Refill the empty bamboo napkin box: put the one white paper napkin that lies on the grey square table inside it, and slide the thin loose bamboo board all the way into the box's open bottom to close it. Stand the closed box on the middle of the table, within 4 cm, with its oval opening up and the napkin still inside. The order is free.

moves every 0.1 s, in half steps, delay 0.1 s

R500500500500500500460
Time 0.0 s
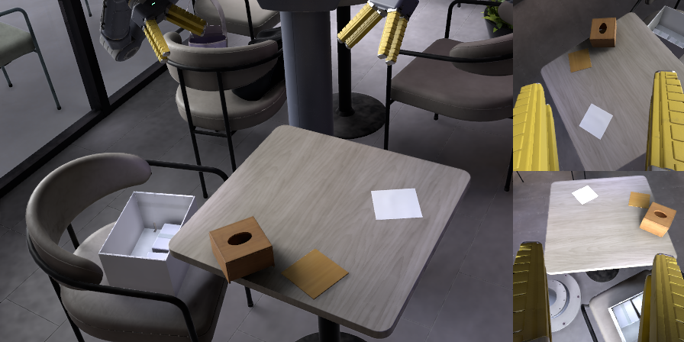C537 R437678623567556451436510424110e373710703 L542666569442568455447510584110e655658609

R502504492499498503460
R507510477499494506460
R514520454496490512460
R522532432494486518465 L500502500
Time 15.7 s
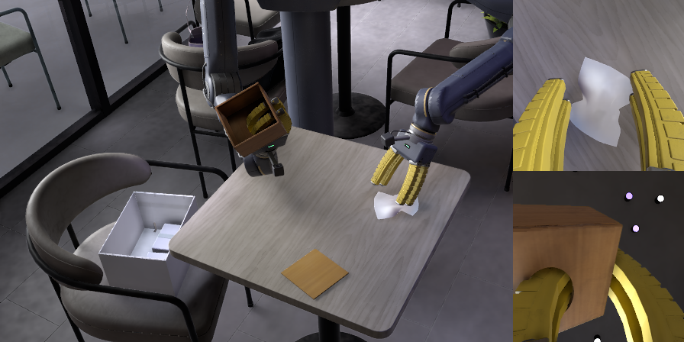C537 R490688556521411460591502542002e451736662 L557755553456585472446500584069e652681616

L504512495502466496500
L504512495502464496500
L506514494502462496500
L503514493502464496500
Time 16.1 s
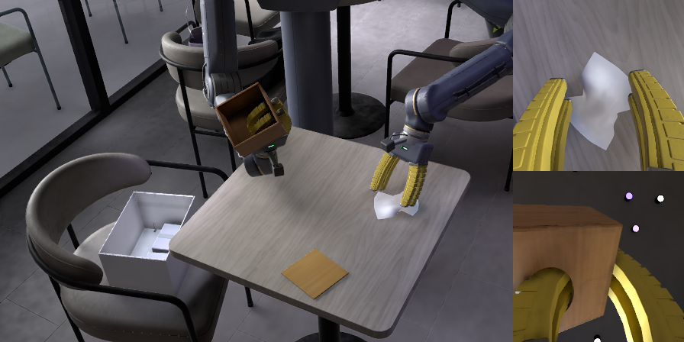C537 R490688556521411460591502542002e451736662 L558758552466587464426500568069e649686617

L502514496503470498500
L502512496503478498500
L502516499
L500516500
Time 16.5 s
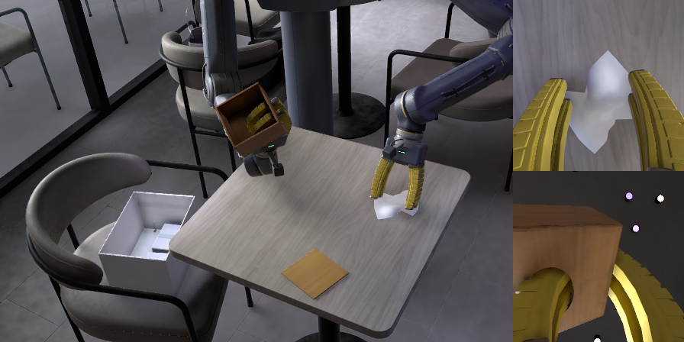C537 R490688556521411460591502542002e451736662 L558761551475588460414499552069e646690617

L500512500499500498500
L500506500
hold
L500504500500500500497
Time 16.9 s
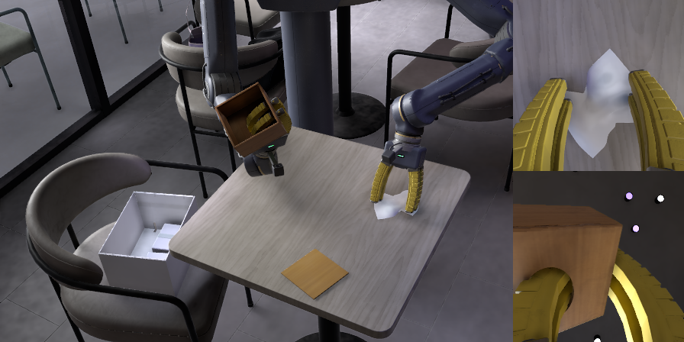C537 R490688556521411460591502542002e451736662 L559763551476588460414500551069e646691617

L500504500500500500508
hold
hold
L500504500500500500490
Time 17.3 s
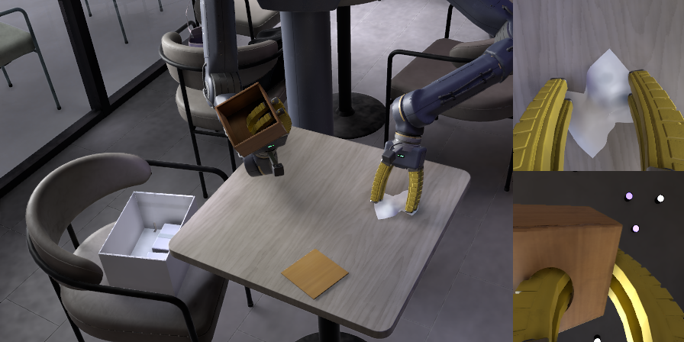C537 R490688556521411460591502542002e451736662 L559763551476588460414500551068e646691617

L501502502500500500490
L501502502500500500490
L500504500500500500510
L500504500500500500508
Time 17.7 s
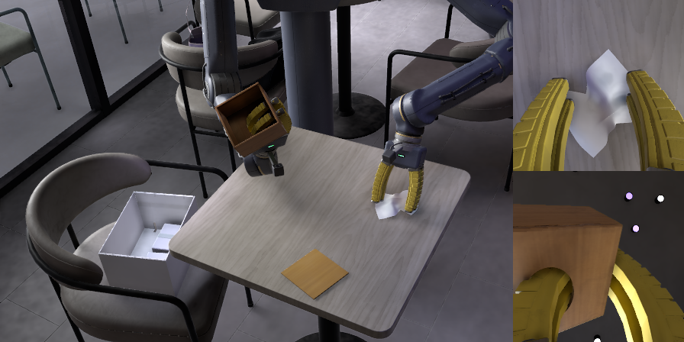C537 R490688556521411460591502542002e451736662 L559763551476588460414500551064e646691617

L498502501500500500497
L498502501500500500490
hold
hold
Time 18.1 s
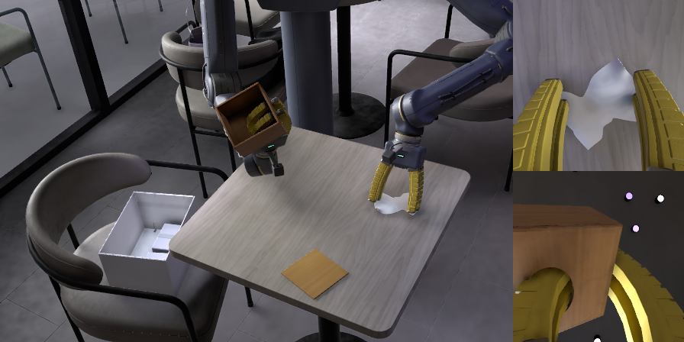C537 R490688556521411460591502542002e451736662 L559763551476588460414500551075e646691617

hold
L500502500500500500497
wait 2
L500502500500500500490
L500502500500500500490
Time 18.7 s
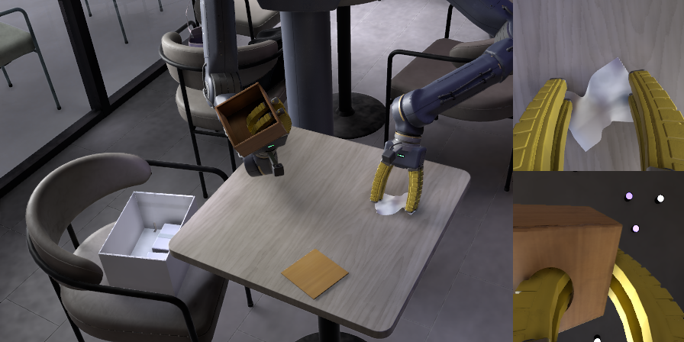C537 R490688556521411460591502542002e451736662 L559763551476588460414500551067e646691617

L500502500500500500490
L500502500500500500490
L500502500500500500490
L500502500500500500490
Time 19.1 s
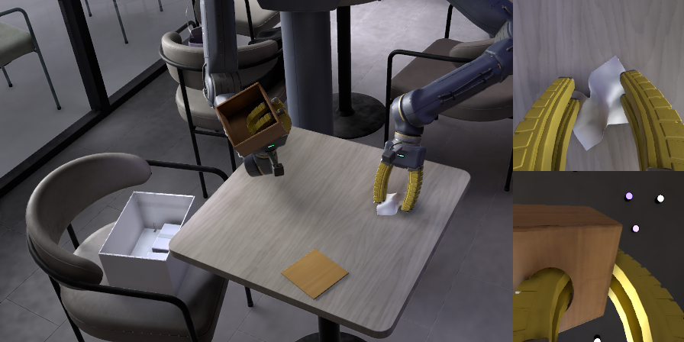C537 R490688556521411460591502542002e451736662 L559763551476588460414500551049e646691617

L500502500500500500490
L500502500500500500490
L500502500500500500490
L500500500500500500490
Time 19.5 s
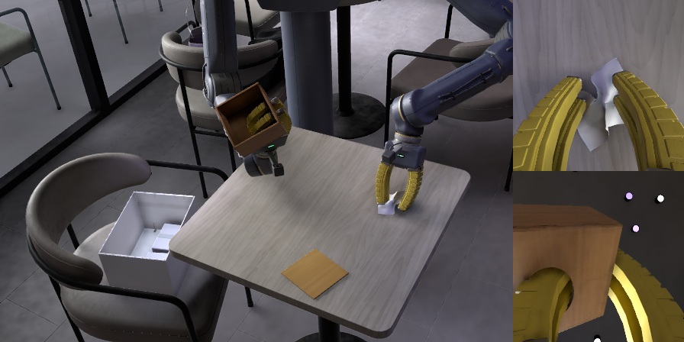C537 R490688556521411460591502542002e451736662 L559763551476588460414500551032e646691617

L500500500500500500490
L501500497500500500490
L499500498500500500490
L500500500500500500491
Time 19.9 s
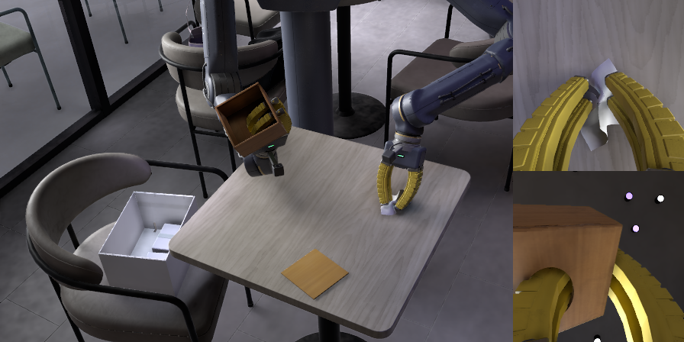C537 R490688556521411460591502542002e451736662 L559763551476588460414500551015e645691617

L500500500500500500494
L500500500
hold
hold
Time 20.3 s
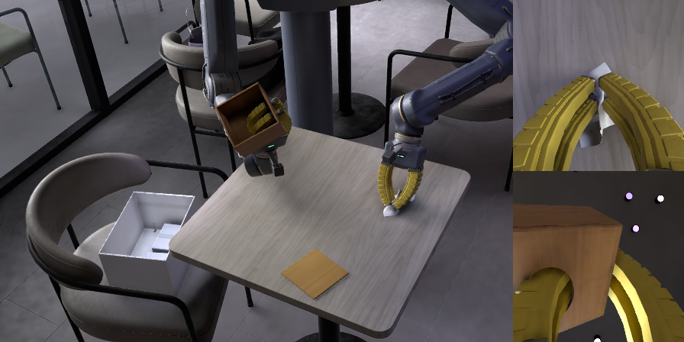C537 R490688556521411460591502542002e451736662 L559763551476588460414500551004e645691617

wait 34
L500498500
hold
L500498500
hold
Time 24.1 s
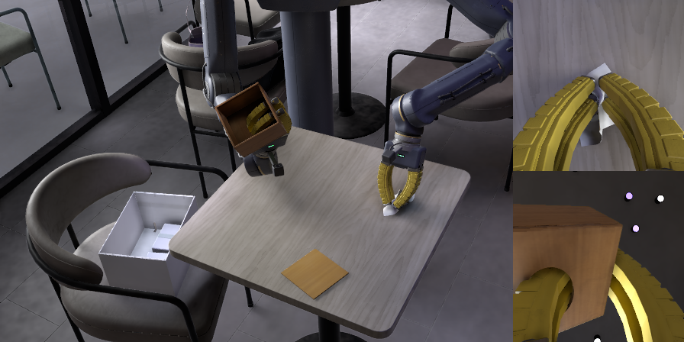C537 R490688556521411460591502542002e451736662 L559763551476588460414500551004e645691617

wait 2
L500486500
L500470500
L499448498
L493430497502500499500e509464480
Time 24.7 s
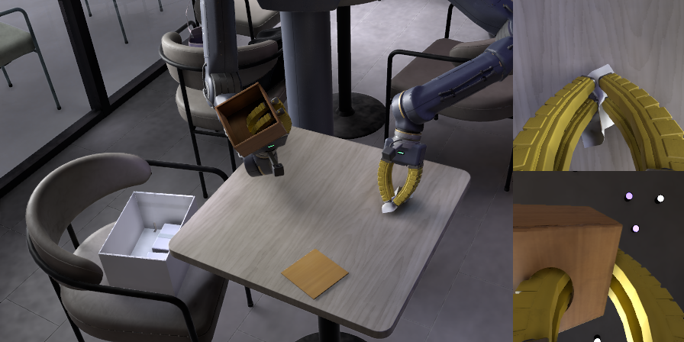C537 R490688556521411460591502542002e451736662 L559758551476588460414500551004e647688616

L482418490506496499500e494462464
L465414486510492496500
L451412478512490497500
L442414475514488496500
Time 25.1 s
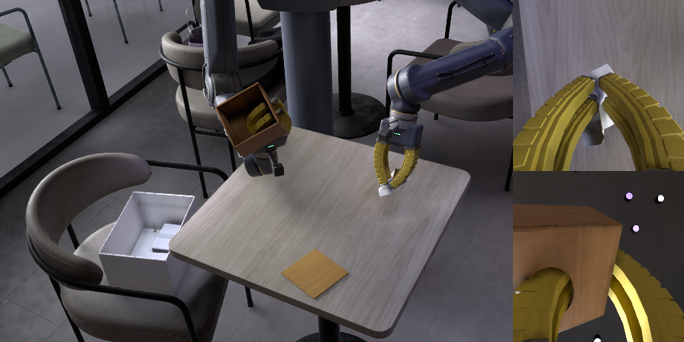C537 R490688556520411460591502542002e451736662 L553741549479590463412499547004e642681606

L438414473517486494500
L437414471517486494500
L438414473516486495500
L439416474516486495500e427436428
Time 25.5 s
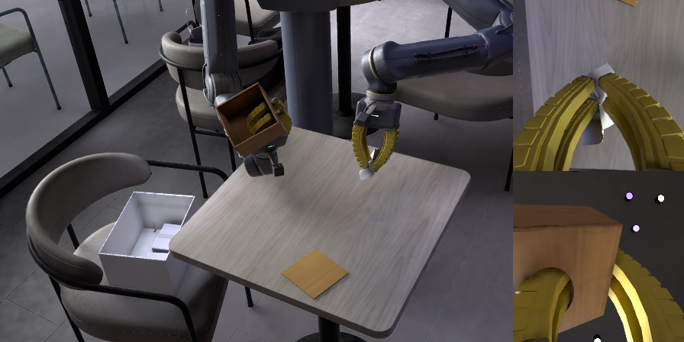C537 R490688556520411460591502541002e451736662 L540722543486595472408497538004e626674590

L440416476516486495500e428422429
L441412473516486495500
L441412473516486495500
L438414473516486495500
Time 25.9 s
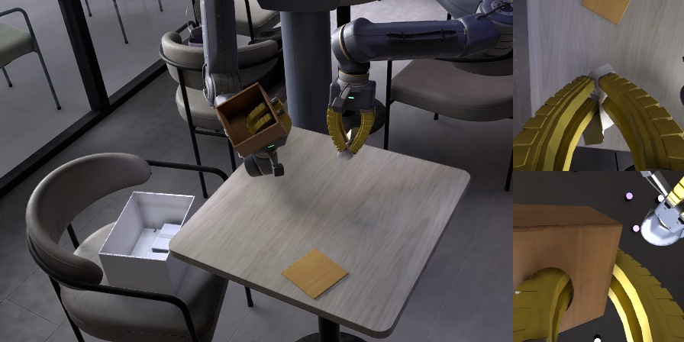C537 R490688556520411460591502542002e451736662 L527703538492598482404497528004e610658576

L439416474515488493500
L441416473515488493500
L441416473514486496500
L436418476514486496500
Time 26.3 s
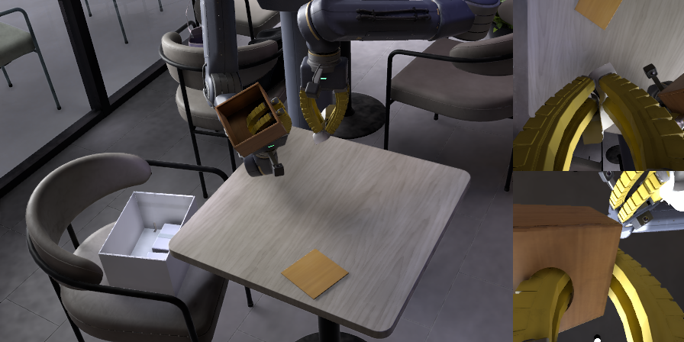C537 R490688556520411460591502542002e451736662 L514685533498600493402499518004e591642569

L428434483516486495500
L416452491516486495500
L406476500513486494500
L395492506513486494500
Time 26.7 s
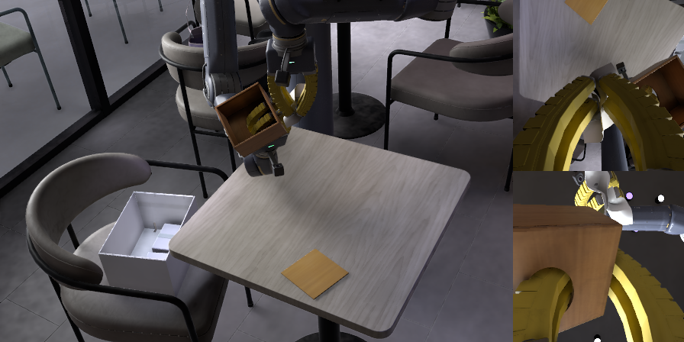C537 R490688556520411460591502542002e451736662 L498672530502600505400501507004e567630567

L396500511514488496500
L405502510512488497500
L429500507508490497500
L453500503505494497500
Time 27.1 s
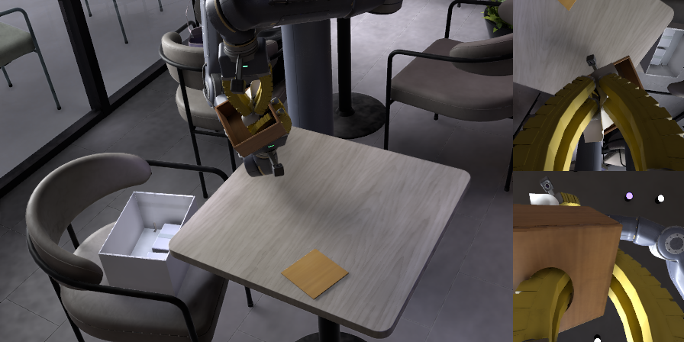C537 R490688556520411460591502542002e451736662 L476672532504599515400505498004e543627571

L479500501
hold
L500500500
hold
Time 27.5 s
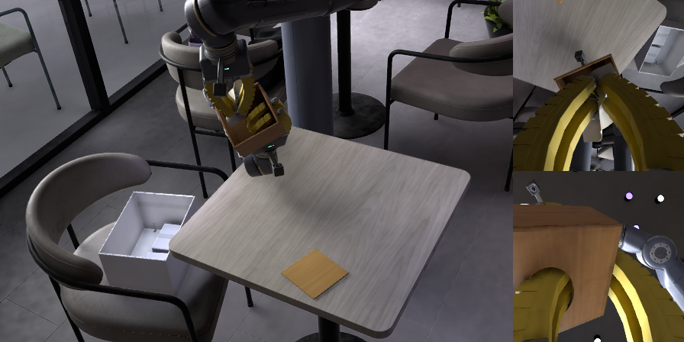C537 R490688556521411460591502542002e451736662 L472672533505598517400506497004e538626572

hold
hold
hold
L501510506
L501520513499498503500
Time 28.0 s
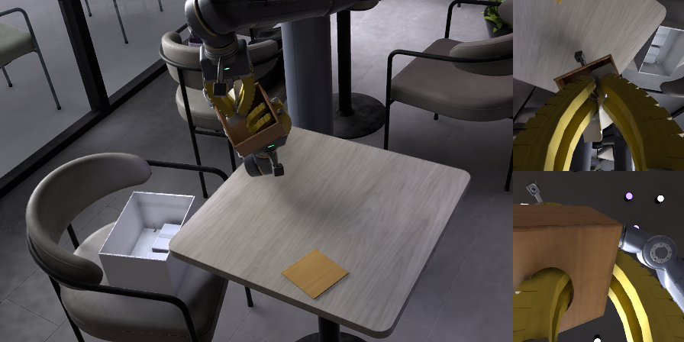C537 R490688556521411460591502542002e451736662 L472672533505598517400506497004e539627572

L505540523
L507554531499496506500
L507562538
L506560536499496503500
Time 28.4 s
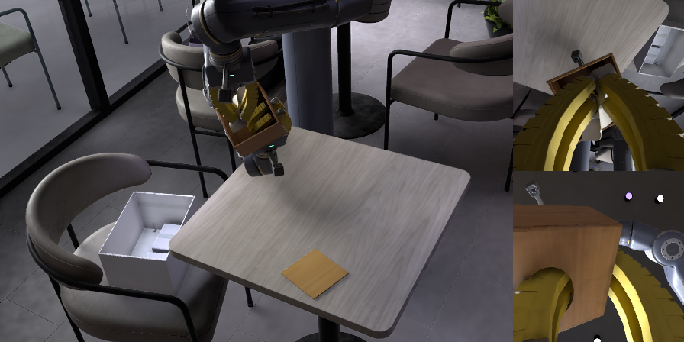C537 R490688556521411460591502542002e451736662 L473681538502599516400503495004e548638569

L501554532499498503500
L501546528
L503534520
L498524513500500500530
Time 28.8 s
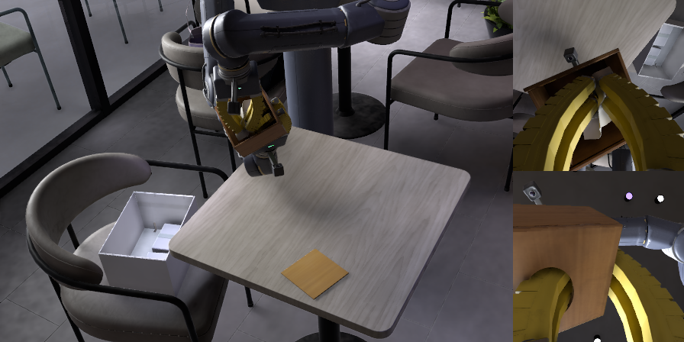C537 R490688556521411460591502542002e451736662 L474692545501599515400502494004e553647569

L498514508
hold
hold
hold
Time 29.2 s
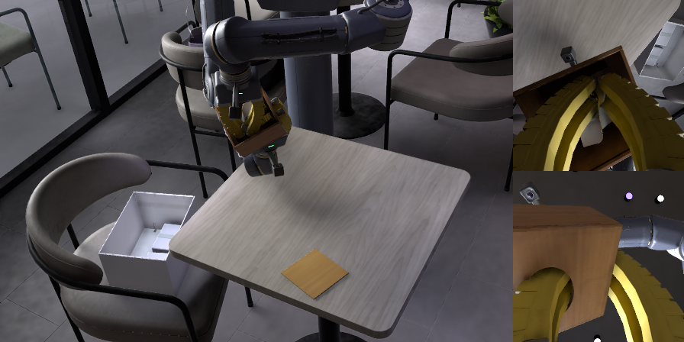C537 R490688556521411460591502542002e451736662 L474695546501599515400502494011e553648569

hold
hold
hold
hold
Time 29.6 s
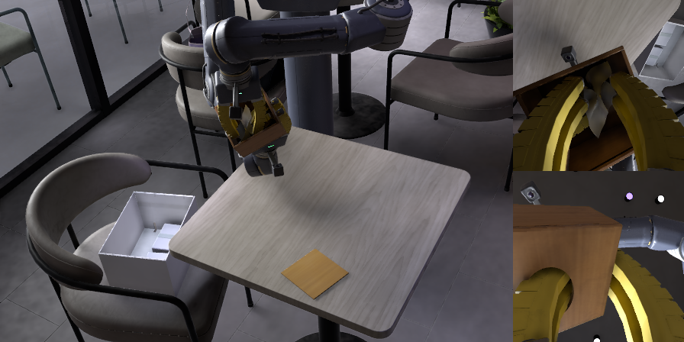C537 R490688556520411459591502541002e451736662 L474695546501599515400502493030e553648569

hold
hold
L500492496
L500480488
R501500502500500500500 L501458476
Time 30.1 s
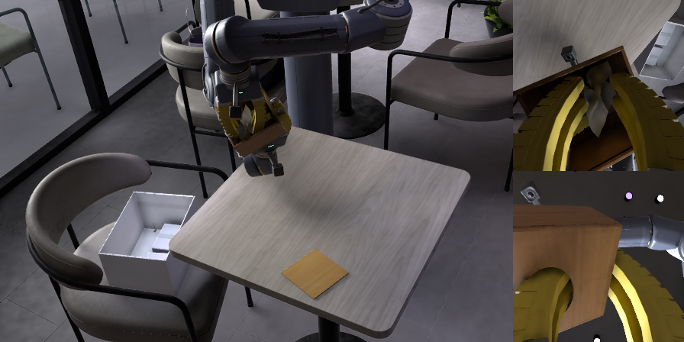C537 R490688556521411460591503542002e450736661 L474693546501599516400502493031e552647569

L501436464
L502422458
L506420456500498500500
L523434465499496503500
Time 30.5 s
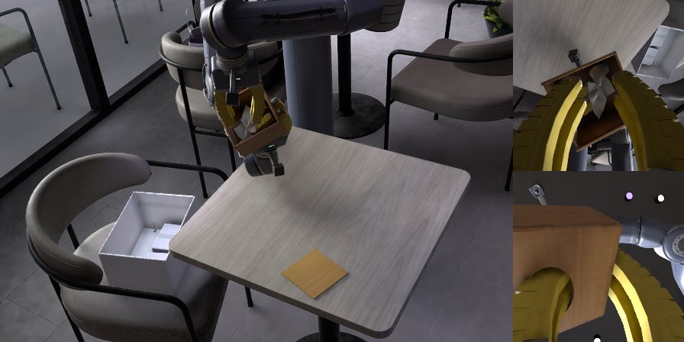C537 R490688556520411460591502541002e451737662 L475678537501599516400502493035e549633569

L544456480496494505465e548488494
L573486497492490510500
L593506510491486512500
L604514515491484512500
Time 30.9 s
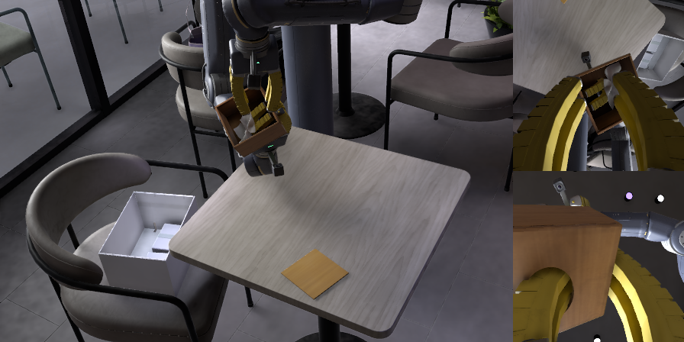C537 R490688556521411460591502541002e451737662 L489673535493599510401494486035e567636567

L600516518493484511500
L599518519493486511500
L599520516493486511500
L588528509493484511500e602558531
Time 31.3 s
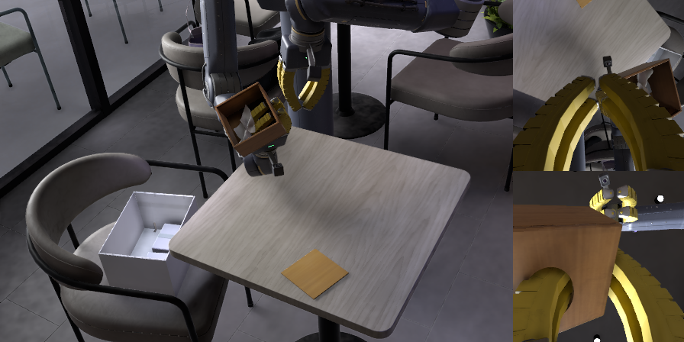C537 R490688556521411460591502541002e451737662 L510677539483599502404484476000e595647570

L567538498493484511500
L534558479493486511500
L503574460491486512500
L483586450491484512500
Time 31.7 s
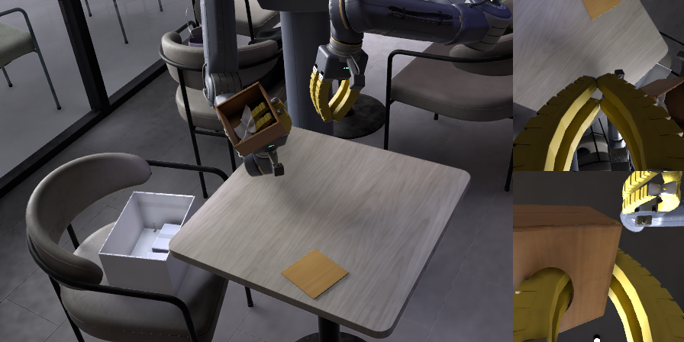C537 R490688556521411460591502541002e451737662 L519688534474596494410473466000e606661575

L478590445491484512500
L475590445491484512500
L475590445489484512500
L475590445489484512500
